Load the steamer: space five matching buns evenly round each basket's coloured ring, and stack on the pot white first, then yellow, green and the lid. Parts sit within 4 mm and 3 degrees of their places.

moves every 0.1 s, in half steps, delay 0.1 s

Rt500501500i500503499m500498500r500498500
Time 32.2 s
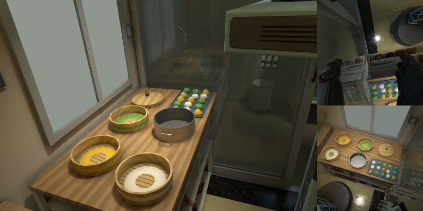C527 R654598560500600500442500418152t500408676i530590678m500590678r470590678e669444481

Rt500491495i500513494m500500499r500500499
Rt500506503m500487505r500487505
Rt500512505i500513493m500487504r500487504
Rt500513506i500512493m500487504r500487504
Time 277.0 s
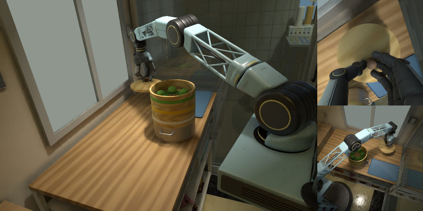C527 R468617592505600504582494557020t500481675i530513676m500524679r470513676e523534490

R524400445
R529406434
R531414426
R533424416
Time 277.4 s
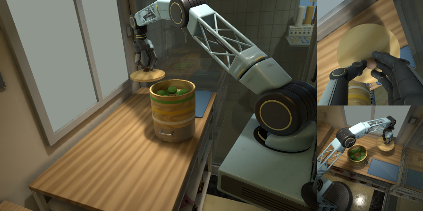C527 R473597581505600504582494557020t500480675i530513676m500524679r470514676e527513479

R537432411
R540442406e546406422
R541448402
R542458401
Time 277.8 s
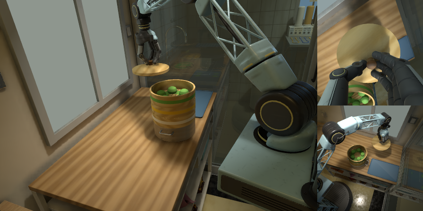C527 R480583563505600504582494557020t500480675i530513676m500524679r470514676e535492463

R541464398
R542472396
R543476394498500499500
R545482393
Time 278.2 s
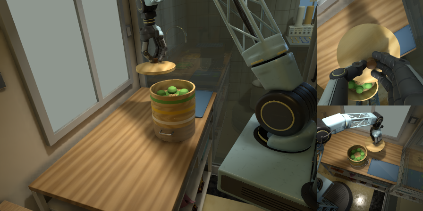C527 R488576543505600504582494557020t500480675i530513676m500524679r470514676e545476446

R544486392
R544490392
R544492392
R545500393
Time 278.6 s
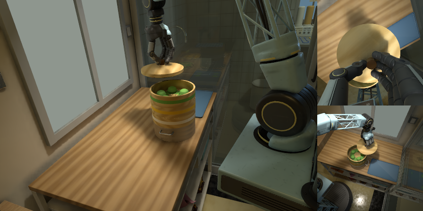C527 R497573521504600504582494557020t500480675i530513676m500524679r470514676e557466429

R543508394
R534522414
R523534443
R513536471
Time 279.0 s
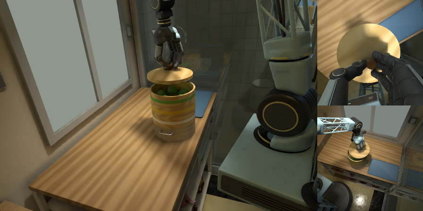C527 R506575500505600504582494557020t500480675i530513676m500524679r470514676e569460414

R504526491
R501512498
hold
hold
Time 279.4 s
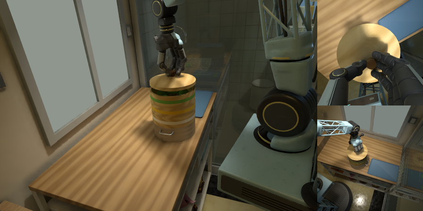C527 R508581496505600504582494557020t500480675i530513676m500524679r470514676e569460414

R500498500
hold
R498500499
R495504496502500501500
R494510495
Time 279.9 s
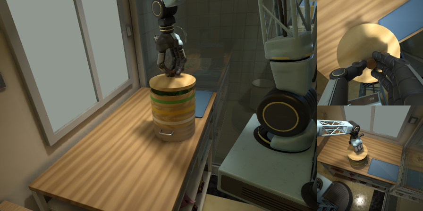C527 R508581496505600503582494557020t500480675i530513676m500524679r470514676e569460414

R495516496503500499500
R498518499503500499500t500506498m500486495
R500520500503500499500
R500518500
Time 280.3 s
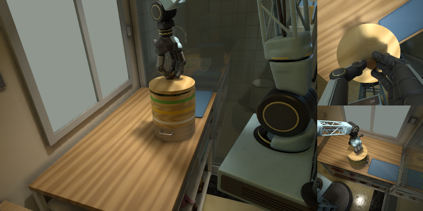C527 R507584496505600505582493557020t500480675i530513676m500524679r470514676e568460414

hold
hold
R501498498
hold
